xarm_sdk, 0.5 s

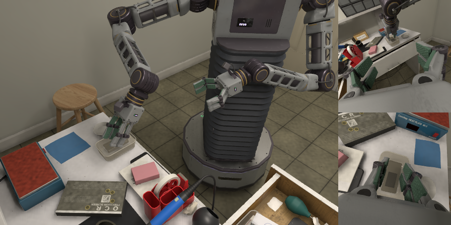R 631 -536 61, 45 -46 -77, -71 -70 0, 39. L 469 -230 139, 39 -87 -30, -91 -41 0, 104. Camera 1258 -292 707, -77 -6 -64, -8 100 0
right.set_servo_cartesian([630.7, -535.9, 60.6, 179.9, -39.7, -45.4])
right.set_gripper_position(297)
left.set_servo_cartesian([469.4, -229.6, 139.1, -179.9, -72.4, -66.0])
left.set_gripper_position(790)

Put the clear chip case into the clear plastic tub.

right.set_servo_cartesian([630.2, -536.0, 38.7, 179.9, -39.7, -45.4])
right.set_gripper_position(269)
left.set_servo_cartesian([469.3, -229.6, 139.2, -179.7, -72.5, -66.2])
